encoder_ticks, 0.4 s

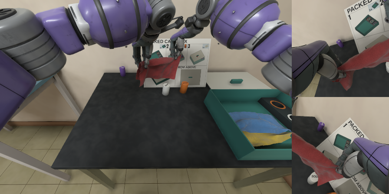R joints 127 25 -75 51 85 -69 -4, 720 -145 234, 0 0 -100, 88 48 0, 0, tips 15 40 123, 20 53 125, 4 51 124, -12 48 122. L joints 133 9 -87 72 62 -98 87, 636 6 234, 1 0 -100, -88 -48 0, 0, tips 14 -35 125, 19 -49 125, 3 -49 126, -13 -48 121. Torso joints 356. Base. Head 0 42. Camera 190 0 442, 74 0 -67, 0 -100 0
3491,2335,1190,2624,3017,1265,2004,0,15,40,123,20,53,125,4,51,124,-12,48,122,3561,2152,1060,2868,2750,935,3041,0,14,-35,125,19,-49,125,3,-49,126,-13,-48,121,356,0,0,2048,2049,2530

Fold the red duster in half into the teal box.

3491,2336,1190,2627,3016,1265,2006,0,17,55,117,20,44,121,5,50,123,-12,49,122,3562,2151,1060,2869,2750,935,3041,0,17,-58,117,19,-37,120,4,-41,122,-13,-47,121,356,0,0,2048,2049,2528
